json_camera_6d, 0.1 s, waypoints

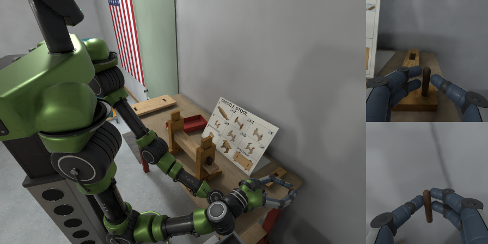R 337 217 591, 99 -11 -12, 0 75 -67, 7, tips 0 -12 145, 12 13 146, -12 13 146. L 369 330 868, 87 -18 46, 48 50 -72, 13, tips 0 14 143, 12 -16 145, -12 -16 145. Base. Camera 833, -2 -82 -57
{"right": {"position": [0.337, 0.217, 0.591], "rotation": [-0.162, -0.657, -0.736, 0.002, 0.746, -0.666], "gripper": 0.007, "thumb": [0.000, -0.012, 0.145], "index": [0.012, 0.013, 0.146], "middle": [-0.012, 0.013, 0.146]}, "left": {"position": [0.369, 0.330, 0.868], "rotation": [0.099, -0.849, -0.518, 0.482, 0.497, -0.722], "gripper": 0.013, "thumb": [0.000, 0.014, 0.143], "index": [0.012, -0.016, 0.145], "middle": [-0.012, -0.016, 0.145]}, "base": [0.000, 0.000, 0.000]}

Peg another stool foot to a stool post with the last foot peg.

{"right": {"position": [0.337, 0.217, 0.590], "rotation": [-0.157, -0.663, -0.732, 0.005, 0.740, -0.672], "gripper": 0.000, "thumb": [0.000, -0.005, 0.142], "index": [0.012, 0.008, 0.144], "middle": [-0.012, 0.006, 0.143]}, "left": {"position": [0.373, 0.330, 0.870], "rotation": [0.102, -0.850, -0.517, 0.481, 0.497, -0.722], "gripper": 0.025, "thumb": [0.000, 0.022, 0.145], "index": [0.012, -0.021, 0.147], "middle": [-0.012, -0.021, 0.147]}, "base": [0.000, 0.000, 0.000]}
